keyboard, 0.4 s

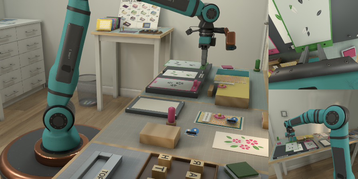R 330 349 1430, 0 100 0, 33 0 94, 27. Base. Camera 422, 0 32 95, 100 0 0

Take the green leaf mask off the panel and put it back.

> d23 f11 w63 x10
